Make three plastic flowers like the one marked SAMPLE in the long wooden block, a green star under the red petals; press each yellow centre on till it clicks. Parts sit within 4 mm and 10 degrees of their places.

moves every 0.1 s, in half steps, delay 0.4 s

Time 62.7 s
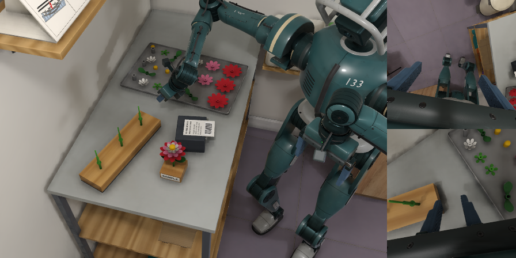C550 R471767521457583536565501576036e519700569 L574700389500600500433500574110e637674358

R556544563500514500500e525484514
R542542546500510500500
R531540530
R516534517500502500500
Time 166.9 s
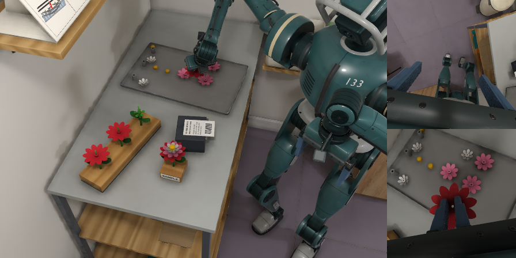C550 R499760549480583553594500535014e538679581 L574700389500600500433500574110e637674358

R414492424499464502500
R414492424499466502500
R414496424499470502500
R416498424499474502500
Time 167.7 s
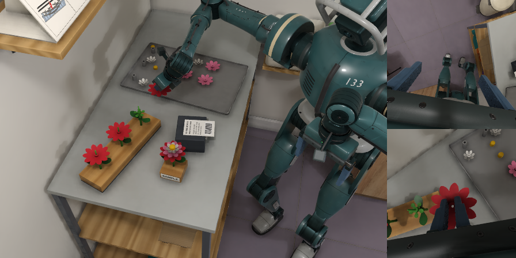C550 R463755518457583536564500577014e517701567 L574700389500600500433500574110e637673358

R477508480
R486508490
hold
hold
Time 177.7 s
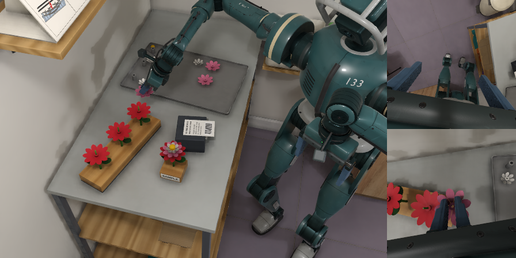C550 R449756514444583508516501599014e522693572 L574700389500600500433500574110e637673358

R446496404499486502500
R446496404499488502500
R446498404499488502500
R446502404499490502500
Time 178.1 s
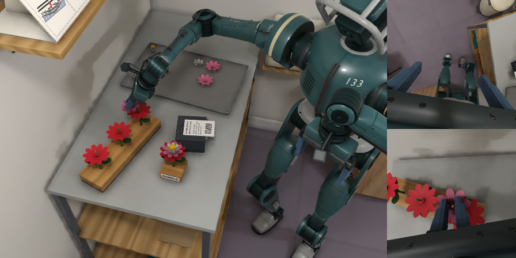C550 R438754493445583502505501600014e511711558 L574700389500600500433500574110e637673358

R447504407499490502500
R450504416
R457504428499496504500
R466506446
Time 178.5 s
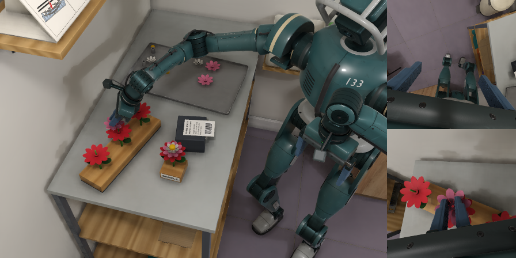C550 R426754473445583497496501600014e502719537 L574700389500600500433500574110e637673358

R474508461
R482508476
R491508489
R495504496
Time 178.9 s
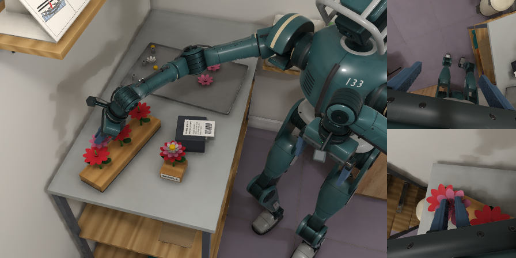C550 R417755455444583494492501600014e499719514 L574700388500600500433500574110e637673358

hold
R500500500
hold
hold
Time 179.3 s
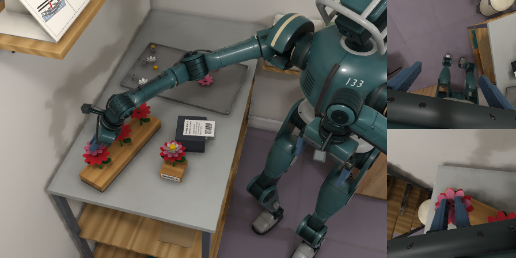C550 R414757450444583494492501600014e499717505 L574700389500600500433500574110e637673358

R500502500
R499504498
R499506498
R500508500
R502510501
R500510500
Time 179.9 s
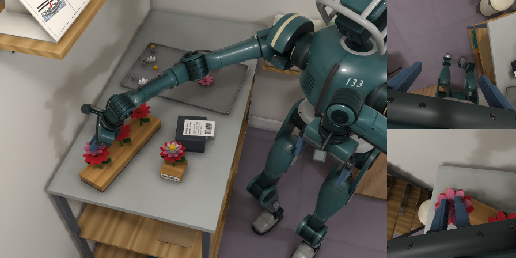C550 R414757450444582494492501600014e499718505 L574700389500600500433500574110e637673358

R500498500
hold
hold
hold
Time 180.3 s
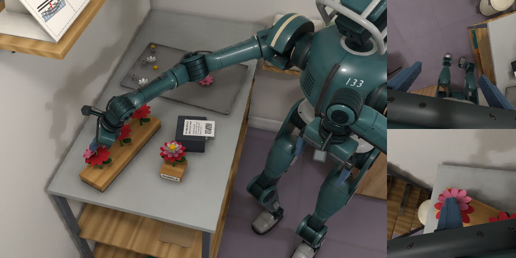C550 R414758450444582494492501600000e500718505 L574700389500600500433500574110e637673358

hold
R495498503500500506540
R491494503501500511540
R481496507500502508540
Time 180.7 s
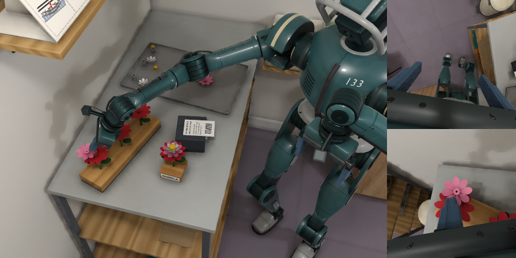C550 R414758450444582494492501600000e500718505 L574700389500600500433500574110e637673358

R472498510499502504535
R469498512500502500500
R474498511500502500500
R481500507
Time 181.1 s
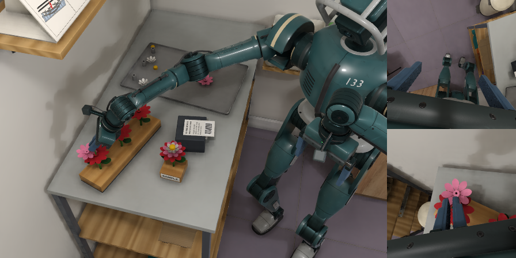C550 R413758451440580495492501600011e500719506 L574700389500600500433500574110e637673358

R488500505
hold
hold
hold
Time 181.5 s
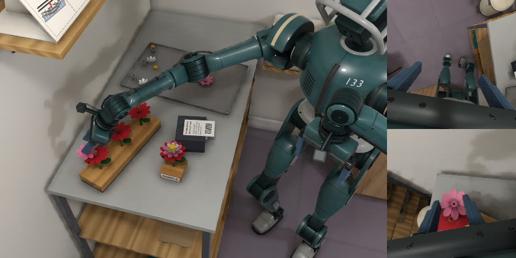C550 R407757453439579495493501600046e500716502 L574700389500600500433500574110e637673358

R501506498500500500473
R501514498
R499522496
R499526496
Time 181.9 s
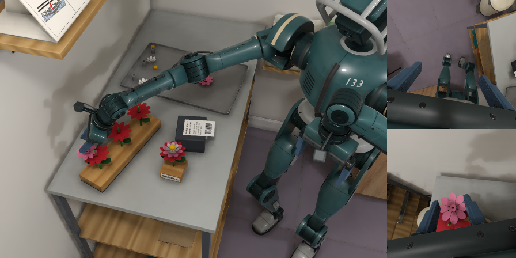C550 R405757453439579495493501600046e500715500 L574700389500600500433500574110e637673358

R501524498
R500520500
R500514500
R500508500
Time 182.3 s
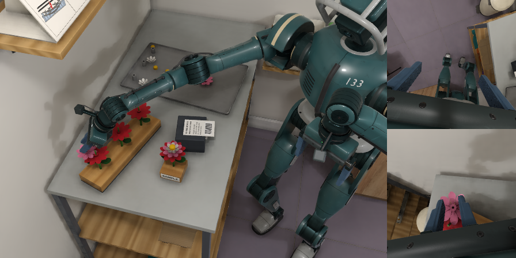C550 R405761453439579495493501600019e500716498 L574700389500600500433500574110e637673358

hold
hold
R501500498500500500481
hold
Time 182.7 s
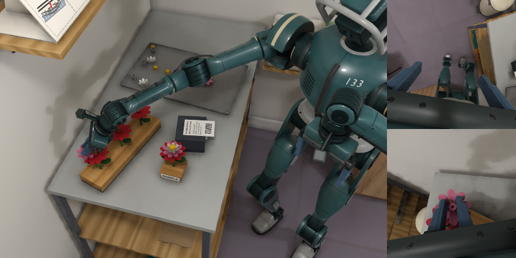C550 R405765453439579495493501600019e501718498 L574700389500600500433500574110e637673358

hold
hold
hold
hold
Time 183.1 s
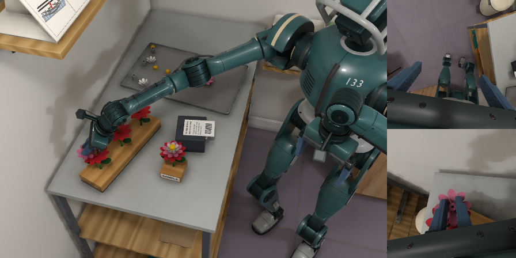C550 R405765453439579495493501600013e501718498 L574700389500600500433500574110e637673358

R498498501501500498500
R496494501
R496486501501500498500
R496480501
R498472501
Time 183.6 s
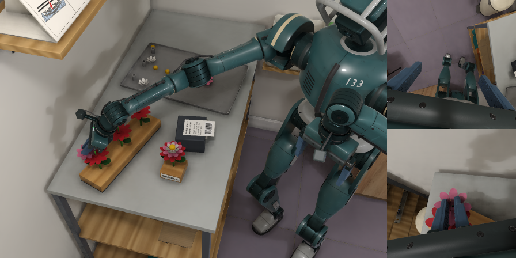C550 R405765453439579495493501600012e501718498 L574700389500600500433500574110e637673358

R504468499
R513472498
R523482494500498500500
R530492492
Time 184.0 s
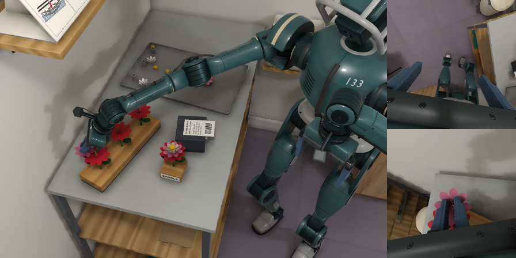C550 R404762453440580495493501600012e501715495 L574700389500600500433500574110e637673358

R534498492501498498500
R530502492501498498500
R523504494
R514504496500498500500
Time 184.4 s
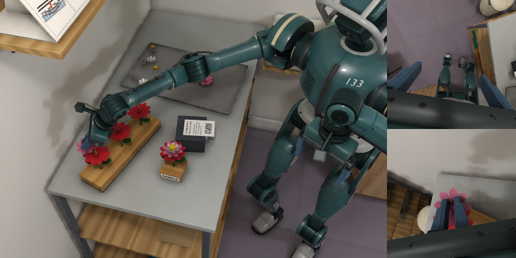C550 R408756452440580495493500600012e500715500 L574700389500600500433500574110e637673358

hold
hold
R501500498
hold
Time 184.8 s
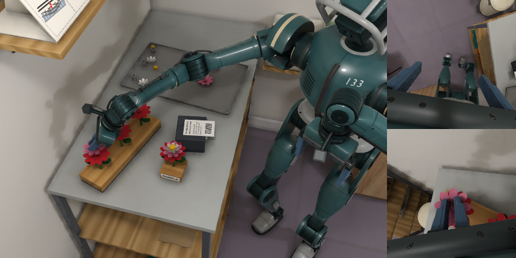C550 R414756450440580495491500600012e500719507 L574700389500600500433500574110e637673358

hold
hold
R500502500
R501504498
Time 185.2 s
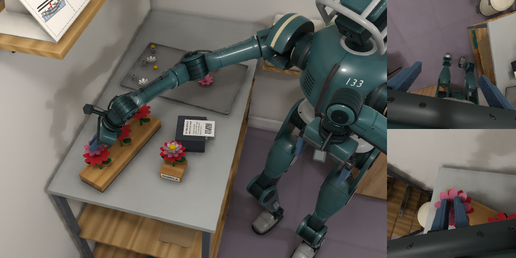C550 R414757450441580494491500600012e500719507 L574700389500600500433500574110e637673358

R501506498
R500508500
R499510502
R500512500
R500510500
R500510500
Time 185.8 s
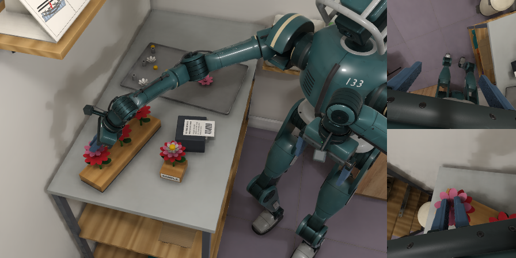C550 R414757450441580494491500600012e500719506 L574700389500600500433500574110e637673358

R500510500
R500512500
R500512500
R500512500
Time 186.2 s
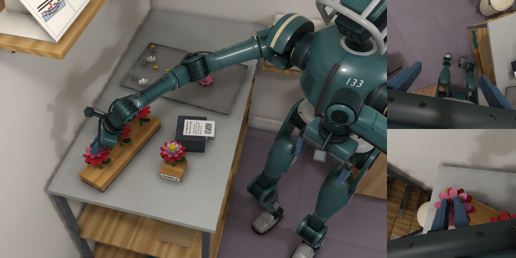C550 R414760450441580494491500600012e500720506 L574700389500600500433500574110e637673358

R500512500
R500510500
R500506500
hold
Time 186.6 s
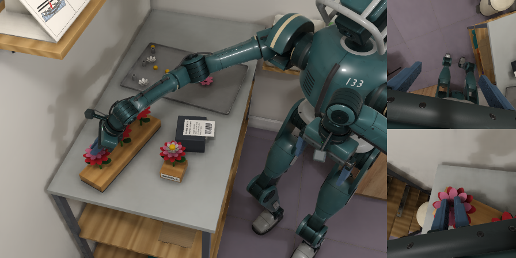C550 R414762450441580494491500600012e500721506 L574700389500600500433500574110e637673358

hold
hold
R498500499499500496500
R498500499500500492515
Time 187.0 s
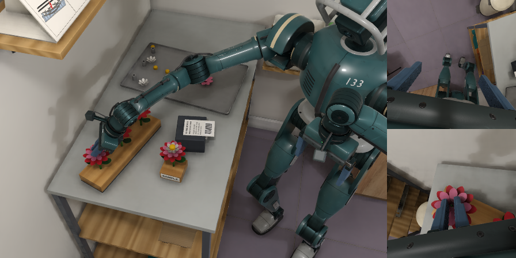C550 R414764450440580494491500600012e500722506 L574700389500600500433500574110e637673358

R500500500500500494509
R500498500
hold
R500496500
